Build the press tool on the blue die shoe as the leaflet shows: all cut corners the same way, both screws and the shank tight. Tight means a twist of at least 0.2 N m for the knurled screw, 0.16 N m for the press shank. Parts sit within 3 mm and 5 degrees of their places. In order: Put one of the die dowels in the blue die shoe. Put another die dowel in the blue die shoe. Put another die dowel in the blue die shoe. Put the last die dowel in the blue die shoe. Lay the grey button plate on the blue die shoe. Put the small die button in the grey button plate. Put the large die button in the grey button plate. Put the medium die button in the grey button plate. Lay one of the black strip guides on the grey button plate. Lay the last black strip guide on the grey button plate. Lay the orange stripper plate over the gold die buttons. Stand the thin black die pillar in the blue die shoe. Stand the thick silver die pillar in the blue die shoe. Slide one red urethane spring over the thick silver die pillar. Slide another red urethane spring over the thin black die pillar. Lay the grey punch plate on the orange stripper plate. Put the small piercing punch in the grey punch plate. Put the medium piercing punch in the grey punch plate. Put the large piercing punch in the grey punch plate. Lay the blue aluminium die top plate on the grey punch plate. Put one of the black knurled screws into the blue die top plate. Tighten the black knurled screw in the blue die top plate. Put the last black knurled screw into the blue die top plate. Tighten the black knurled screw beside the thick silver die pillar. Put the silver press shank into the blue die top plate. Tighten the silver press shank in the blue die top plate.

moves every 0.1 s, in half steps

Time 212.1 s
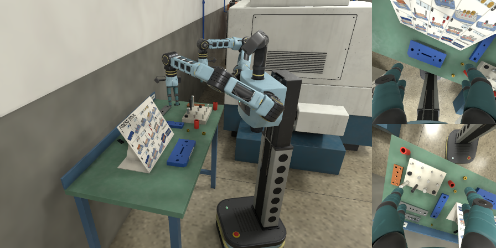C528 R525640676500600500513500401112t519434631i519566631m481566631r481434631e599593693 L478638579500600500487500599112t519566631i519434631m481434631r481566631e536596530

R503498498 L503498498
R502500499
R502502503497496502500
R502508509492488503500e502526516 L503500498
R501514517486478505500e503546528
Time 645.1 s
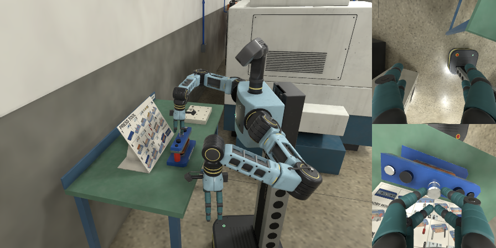C528 R485680567491600499515500401025t518480631i519521631m481508627r481491628e519628638 L518666415500600500498500600112t519566631i519434631m481434631r481566631e589640410

R511500484498364501500i500503500m500506501r500494501
R513500485498358501500t500499500i500500499m500509502r500492502
R519498488500356500500m500509502r500491502
R521498491500354500500i500499500m500508503r500492502e500500500
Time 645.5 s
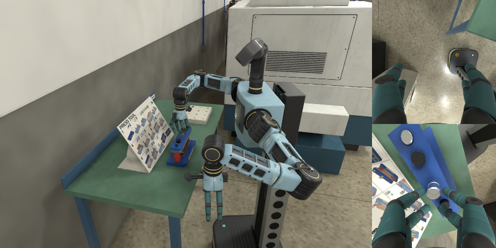C528 R486681564494600493575500433030t518477632i519523631m481515629r481485629e519629638 L518666415500600500498500600112t519566631i519434631m481434631r481566631e589640410

R522498496500354500500
R523500500500354500500m500503501r500497501
R524500505500354500500r500498501
R522500509500354500500m500501500
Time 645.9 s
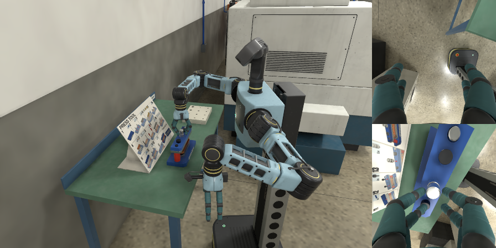C528 R490681563502600491598500522030t518477632i519523631m481522631r481478631e519630638 L518666415500600500498500600112t519566631i519434631m481434631r481566631e589640410

R520500513500354500500m500501500
R518500517500354500500
R515500519500354500500e499500498
R509498521500354500500e498498497
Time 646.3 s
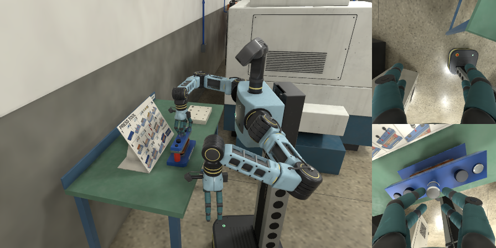C528 R493681565508600496548500588030t518477632i519523631m481522631r481477631e519631638 L518666415500600500498500600112t519566631i519434631m481434631r481566631e589640410

R504498522500354500500e496496495
R500498523502354499500e495498494
R497500522502354499500e496496495
R493500520500354500500
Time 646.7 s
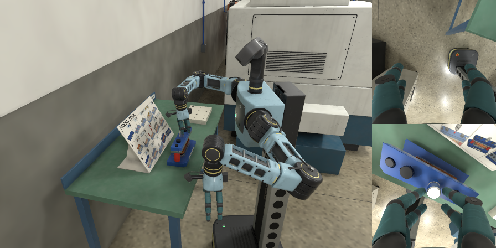C528 R493680569509600503466500594030t518477632i519523631m481523631r481477631e518630637 L518666415500600500498500600112t519566631i519434631m481434631r481566631e589640410

R490500520500354500500
R487498515500354500500
R484500512500354500500
R483500508500354500500
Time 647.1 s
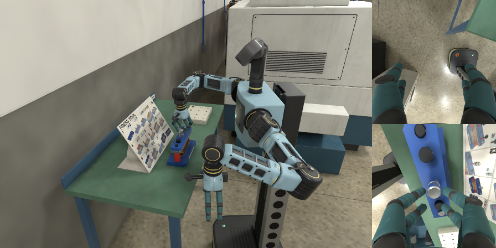C528 R491680571503600509407500537030t518477632i519523631m481523631r481477631e518630637 L518666415500600500498500600112t519566631i519434631m481434631r481566631e589640410

R481500505500356500500
R484498502500380500500
R490498500500424500500
hold
